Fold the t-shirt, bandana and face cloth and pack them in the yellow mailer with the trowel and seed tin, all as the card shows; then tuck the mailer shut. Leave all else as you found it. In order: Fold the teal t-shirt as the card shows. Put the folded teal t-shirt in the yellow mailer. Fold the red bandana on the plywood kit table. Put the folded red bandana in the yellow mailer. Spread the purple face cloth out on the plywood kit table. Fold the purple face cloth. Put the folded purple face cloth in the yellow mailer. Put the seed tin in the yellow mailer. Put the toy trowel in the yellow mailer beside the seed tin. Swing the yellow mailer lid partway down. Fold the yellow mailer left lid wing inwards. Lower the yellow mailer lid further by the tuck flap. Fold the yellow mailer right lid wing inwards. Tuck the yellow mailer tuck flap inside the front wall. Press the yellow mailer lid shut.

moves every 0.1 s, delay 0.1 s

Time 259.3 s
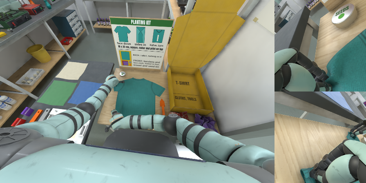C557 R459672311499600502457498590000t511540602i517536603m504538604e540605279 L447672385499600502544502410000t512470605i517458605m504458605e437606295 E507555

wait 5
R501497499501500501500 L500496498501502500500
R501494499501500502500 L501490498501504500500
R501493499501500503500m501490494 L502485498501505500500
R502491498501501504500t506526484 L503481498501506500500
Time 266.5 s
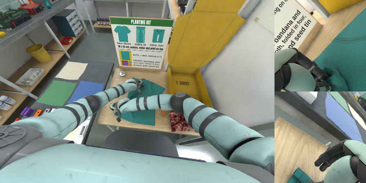C557 R460663319498600501414498550031t513517604i517561605m503561605e547588296 L506668377508599514453516413000t513470605i518458605m503460604e444601301 E507555

R500517500t499498500i500502500m500501500e494516485
R500512499501501500500m500501500
R501506499t500497501
hold
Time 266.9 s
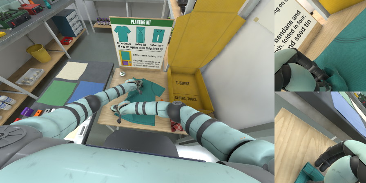C557 R459672319499600501415498552029t513519604i517560605m503560605e544596290 L506668377508599514453516413000t513470605i518458605m503460604e444601301 E507555

hold
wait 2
Rt500505500i500497500m500496500
R501499499m500495500
R502499498t500505500i500497500m500495500
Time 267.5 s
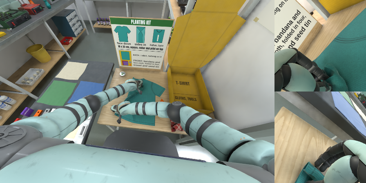C557 R459672319499600502415498552028t513519605i517560605m503560605e544596290 L506668377508599514453516413000t513470605i518458605m503460604e444601301 E507555

R502499498t500505500i500497501m500495500
R503499498t500504500i500497501m500495500
R503499497t500504500i500496500m500495500
R503499497t500505500i500494500m500495500
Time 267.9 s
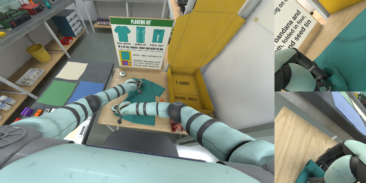C557 R460672319499600502415498552016t513526605i517556606m503552605e545596290 L506668377508599514453516413000t513470605i518458605m503460604e444601302 E507555

R503499498t500504500i500494500m500495500
R503499498t500505500i500494500m500495500
R503499498t500505500i500494500m500495500
R502499498t500505500i500494500m500495500
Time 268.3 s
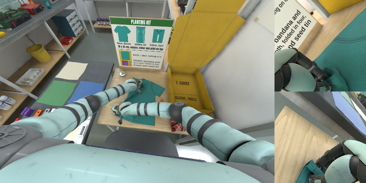C557 R461672318499600502415498552005t513531605i517549606m503547605e546597290 L506668377508599514453516413000t513470605i518458605m503460604e444601302 E507555

R501499498t500505500i500493500m500495500
Rt500506500i500492499m500494500
R501499499t501507499i500492497m500494499
Ri500494498m500497498
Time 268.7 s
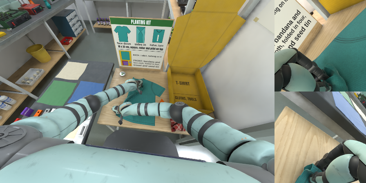C557 R461672318499600502415498552000t512532606i518544606m503543607e547597290 L506668377508599514453516413000t513470605i518458605m503460604e444601302 E507555

Rt502512496i499492497m501496497
Rt502515495i499490497m501495497
hold
hold
Rt502515495i498491496m501494497
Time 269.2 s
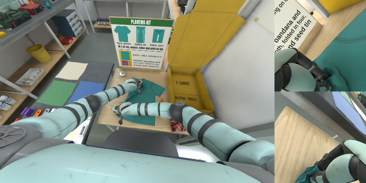C557 R462672318499600502415498552000t512533606i519543606m503543606e547597290 L506668377508599514453516413000t513470605i518458605m503460604e444601302 E507555

hold
R500498498
R500496497500499501500 L500495499499499500500
R501493496 L499492499
R501491495500498501500 L497491499500498501500
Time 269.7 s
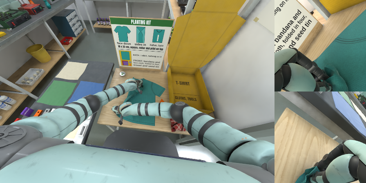C557 R462671317498600501414497552000t511532606i518542605m504542606e548597290 L506667377508599513453515413000t513470605i518458605m503460604e444601302 E507555

R501490495 L497490499500498501500
R501489494501498501500 L496489500499498500500
R502488493501497501500 L495489500499497500500
R502489493500497501500 L495489500499497501500
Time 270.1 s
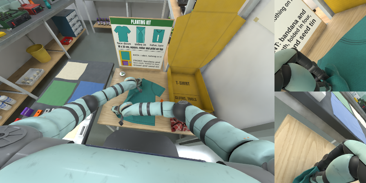C557 R462667315496600502413496549000t511532606i518542605m504542606e551596291 L504663377507599513456514411000t513470605i518458605m503460604e441601301 E507555

R503490493500496502500 L495489500498497501500
R504491492501495503500 L494489500498496501500
R505492492501495503500 L493491500499496501500
R508493492502494503500 L493492500499496501500
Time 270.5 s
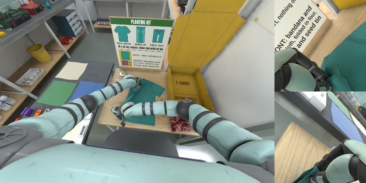C557 R463663312493600503410493543000t511532606i518542605m504542606e555595292 L502659377505599510461511409000t513470605i518458605m503460604e439601301 E507555

R510494491502493504500 L491493501499496501500
R511495492501493505500 L489494501499495500500
R512496493501494505500 L487495501499494500500
R512497494502494504500 L486495501499494500500
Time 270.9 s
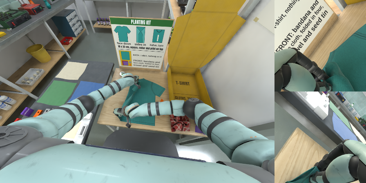C557 R467661309486599504407486533000t511532606i518542605m504542606e562595293 L497657378504600509468510406000t513470605i518458605m503460604e436601301 E507555

R511499495502495505500 L486496501499494501500
R510501496501496505500 L488497501499495501500
R510503496501497505500 L491497500499495500500t505464480
R510505497501497505500 L495498500499495500500
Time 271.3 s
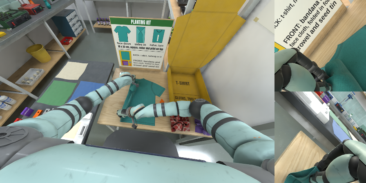C557 R471661307480598506406479527000t511532606i518542605m504542606e569595292 L492656379502600508475508404000t513470605i518458605m503460604e434602300 E507555

R509505497501497505500 L498500499
R509506498501498505500 L501504499500499501500m502510494
R507506498501498504500 L502507499
R507506498501498504500 L503508498
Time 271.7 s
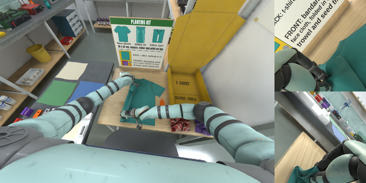C557 R475664306471596506407470522000t511532606i518542605m504542606e574597289 L490657379501600507479507402000t513470605i518458605m503460604e434602300 E507555

R506505498501498503500 L503509498
R504504498501499502500 L504508499
R503503499501499502500 L503505499
hold
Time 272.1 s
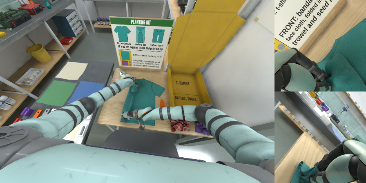C557 R477667306467594507408466520000t511532606i518542605m504542606e576598288 L492662379501600507479507402000t513470605i518458605m503460604e437602299 E507555

hold
hold
L500499499
hold
hold
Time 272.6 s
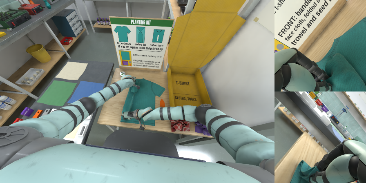C557 R477667306466594507408466519000t511532606i518542605m504542606e576598287 L492662379501600507479507402000t513470605i518458605m503460604e438603299 E507555

R499499499
hold
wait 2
R501498499 L500497499
hold
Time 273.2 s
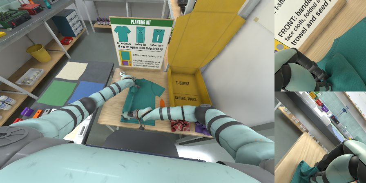C557 R477667306466594507408466519000t511532606i518542605m504542606e576598287 L492662379501600507479507402000t513470605i518458605m503460604e438603299 E507555

R500498499e502503503 Le496503503
Re504506504 Le494508504
Re506509505 Le495513503
Re506509506 Le495514502
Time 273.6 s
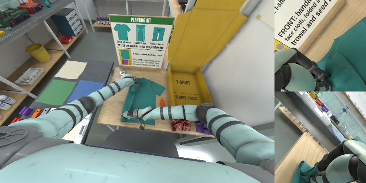C557 R477664305466594507408466519000t511532606i518542605m504542606e577597288 L492659378501600507479507402000t513470605i518458605m503460604e436601300 E507555

Re506510507 L500497499e494516503
R500497499e507511508 Le494518503
Re507513508 Le495519504
Re507513508 Le495519505
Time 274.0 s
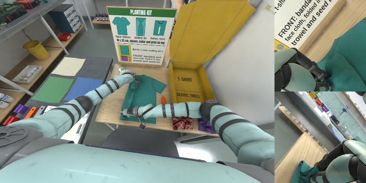C558 R477656303466594507408466519000t511532606i518542605m504542606e579594288 L491651376501600507479507402000t513470605i518458605m503460604e433601298 E507555

Re506513509 Le496519505
Re506513509 Le496520505
Re505514509 Le497520506
Re505514510 Le497520506
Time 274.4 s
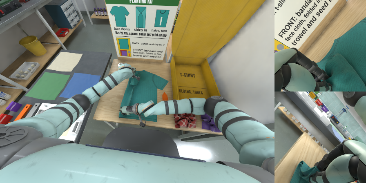C560 R476646300466594507408466519000t511532606i518542605m504542606e582591288 L491641373501600507479507402000t513470605i518458605m503460604e430600296 E507555

R500499499e504514510 Le498520507
Re504514510 Le499519507
Re503512509 Le499517506
Re502510507 Le500514505
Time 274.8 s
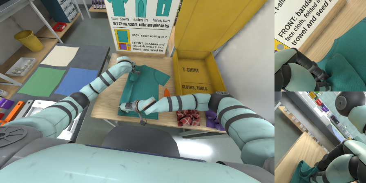C561 R476638296466594507408466519000t511532606i518542605m504542606e584589288 L491633369501600507479507402000t513470605i518458605m503460604e429601295 E507555

R500499499e501508506 L500499499e500510504
R500500498e501506504 Le500507503
Re500504503 L500500499
hold
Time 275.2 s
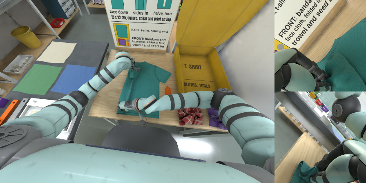C563 R476632293466594507408466519000t511532606i518542605m504542606e584587288 L490627366501600507479507402000t513470605i518458605m503460604e428600294 E507555

L500499499
hold
R500500499
hold
hold
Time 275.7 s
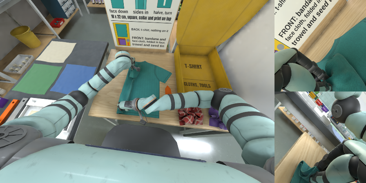C563 R476632293466594507408466519000t511532606i518542605m504542606e584587288 L490626366501600507479507402000t513470605i518458605m503460604e428600294 E507555

L498496499500499500500
L496491500500498500500
L493487501499497500500
L490484501499496500500
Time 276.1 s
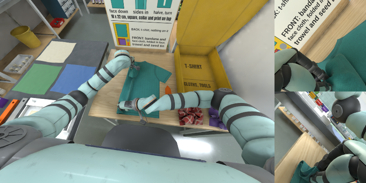C563 R476632293466594507408466519000t511532606i518542605m504542606e584587288 L489624366501600506481507402000t513470605i518458605m503460604e428600294 E507555

L488483502499495500500
L486483502499495500500
L484485502499495501500
L483487503498494501500
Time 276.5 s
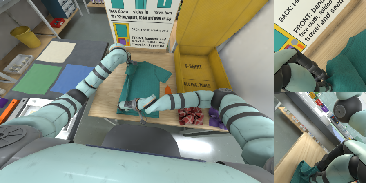C563 R476632293466594507408466519000t511532606i518542605m504542606e584587288 L483617368501600505489505401000t513469605i518458605m503460604e427599295 E507555

L481491503498493500500
L480495503499493500500
L479497504499493500500
L480497504499494500500
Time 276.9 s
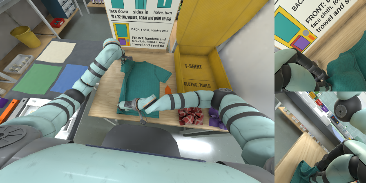C563 R476632293466594507408466519000t511532606i518542605m504542606e584587288 L474614369501600503499503400000t513469605i518458605m503460604e425598296 E507555

L481497503499495501500
L483498502499495501500
L486499502499496500500e493497501
L489499501499497500500
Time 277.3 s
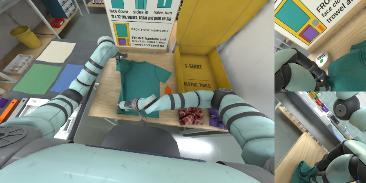C563 R476632293466594507408466519000t511532606i518542605m504542606e584587288 L467614371500600501506501400000t513469605i518458605m503460604e422598295 E507555

L493498500
L498498500500499500500
L500498499
hold
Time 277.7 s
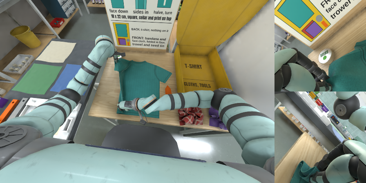C563 R476632293466594507408466519000t511532606i518542605m504542606e584587288 L464614372501600500509500400000t513469605i518458605m503460604e420597295 E507555

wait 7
L497499499500498500500
L492500499500495500500
L488501498500492500500
L486503497500491500500
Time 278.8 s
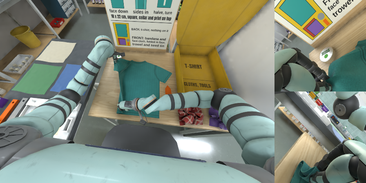C563 R476632293466594507408466519000t511532606i518542605m504542606e584587288 L462614372501600500513500401000t513469605i518458605m503460604e420597295 E507555

L486505497500490501500
L485507497500489501500
L485509497500489500500
L486510496500490500500
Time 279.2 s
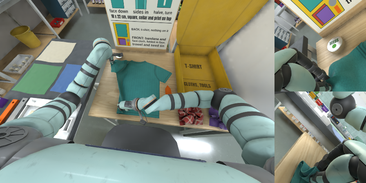C563 R476632293466594507408466519000t511532606i518542605m504542606e584587288 L455617371500600500528500404000t512469605i518458605m503460604e420599292 E507555

L488512496500491500500
L491513497501493500500
L493511497501494501500
L493511496500495501500
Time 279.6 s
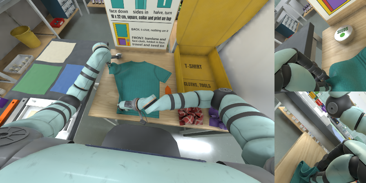C563 R475632293466594507408465519000t511532606i518542605m504543606e584587288 L450622370501600500540500409000t512469605i518458605m503460604e418602289 E507555

L499495499500502499500
hold
hold
hold
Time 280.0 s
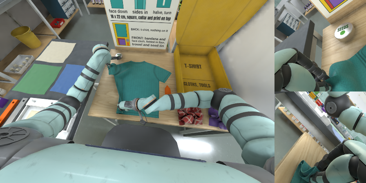C563 R475631293466594507408465519000t511532606i518542605m504543606e583587288 L449623370501600501541500409000t512469605i518458605m503460604e418602289 E507555

hold
hold
hold
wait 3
L501497501500501501500
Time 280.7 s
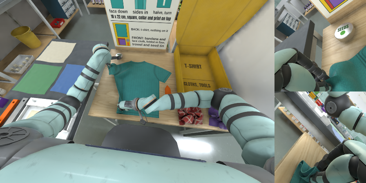C563 R475631294466594507408465519000t511532606i518542605m504543606e584587289 L449623370500600500541500409000t512469605i518458605m503460604e418602289 E507555

L504495501500502502500
L507494500500503503500
L509492499501504504500
L511491499501505505500
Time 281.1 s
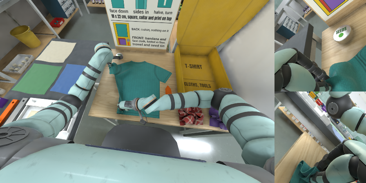C563 R476632293466594507408466519000t511532606i518542605m504543606e585587288 L452621370497600500538502407000t512469605i518458605m503460604e421602290 E507555

L512491500500506505500
L513492500500506505500
L514493500500507506500
L515493500499507508500
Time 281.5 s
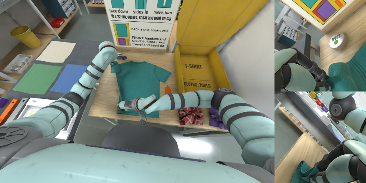C563 R476632293466594507408466519000t511532606i518542605m504542606e584587288 L456619370490599501530504405000t512469605i518458605m503460604e423600292 E507555

L516494500499507509500
L517495500499508510500
L518495500499509511500e509490511
L519495500498509511500
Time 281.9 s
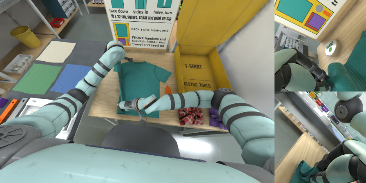C563 R476632293466594507408466519000t511532606i518542605m504542606e584587288 L464616371474597502516506402000t513469605i518458605m503460604e427598296 E507555

L519496500498509511500
L519497500499510511500
L518498499498510511500
L518499498497509512500
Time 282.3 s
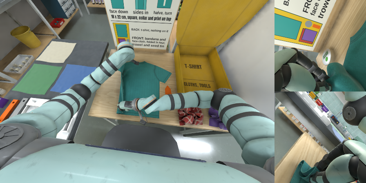C563 R476632293466594507408466519000t511532606i518542605m504542606e584587288 L471616371460592504503506400000t513469605i518458605m503460604e433595300 E507555

L518501497497508512500
L518504497496507511500
L517505498496507511500
L516507497496507511500
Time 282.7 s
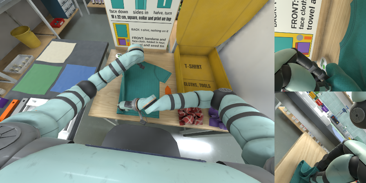C563 R476632293466594507408466519000t511532606i518542605m504542606e584587288 L478617371444583505490499401000t513469605i518458605m503460604e440592303 E507555

L516509497496507511500
L515510497497507511500
L514510497497507510500
L512509498497505508500
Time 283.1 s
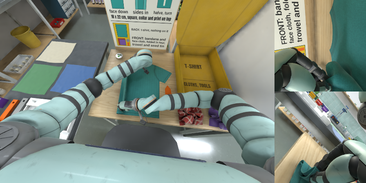C563 R475632293466594507408466519000t511532606i518542605m504542606e584587288 L485621370431572508480491402000t513469605i518458605m503460604e447590304 E507555

L511509498497503507500
L510509497498503506500
L509510497498503505500e513494502
L508510498498502504500e513493502
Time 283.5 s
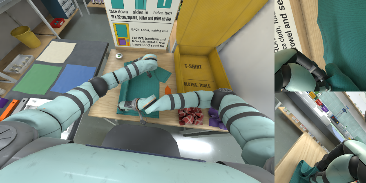C563 R475632293466594507408466519000t511532606i518542605m504542606e584587288 L490626369423563509475484405000t513469605i518458605m503460604e454589305 E507555

L507508498498501504500e513495501
L506507498499502504500e512497500
L504505499499502503500
hold
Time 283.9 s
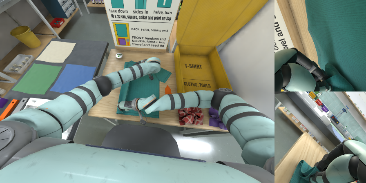C563 R475632293466594507408466519000t511532606i518542605m504542606e584587288 L493630369419558510474480406000t513469605i518458605m503460604e459586305 E507555

hold
hold
hold
hold
L502499499
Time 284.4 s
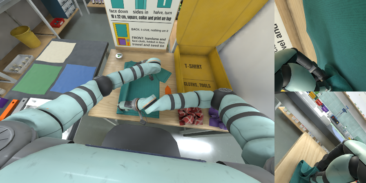C563 R475632293466594507408466519000t511532606i518542605m504542606e584587288 L493630369419557510474479406000t513469605i518458605m503460604e460586305 E507555

L505500498500500501500
L508501498500500502500
L510501499501500502500
L510500499501500502500
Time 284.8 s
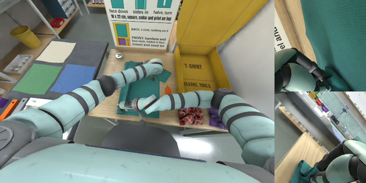C563 R475632293466594507408466519000t511532606i518542605m504542606e584587288 L496631369418556510474478406000t513469605i518458605m503460604e464585304 E507555

L509500499500500502500
L508500499500500501500e517488499
L505499498500500501500e513489500
L502498498e507495500
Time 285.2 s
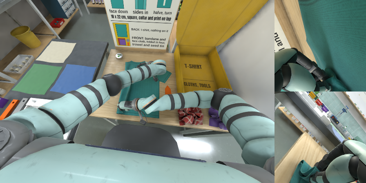C563 R475632293466594507408465519000t511532606i518542605m504542606e584587288 L500632369416553510475478406000t513469605i518458605m503460604e471582303 E507555

L500498499e503499500
Le502499500
hold
Lt505465481
R500499499t502509497i499498499m499499498 L499499498t503475488i499514493m501502497
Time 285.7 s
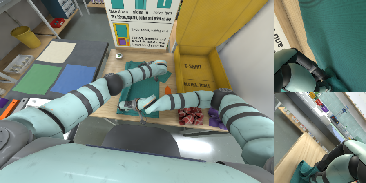C563 R475632293466594507408465519000t511532606i518542605m504542606e584587288 L501632369416553510475478406000t513469605i518458605m503460604e473581303 E507555

R501499499t502497499i500509501m499509499 L500499498t501496497i500496499m500488500
R502500499t502489499i500515501m500515499 Lt500512499i501483500m500481501e504495502
R503500499t502488499i500518500m500515500 L501498499t500516500i501482500m501483501
R504500498m500509500 Lt500516501i501484500m501487501
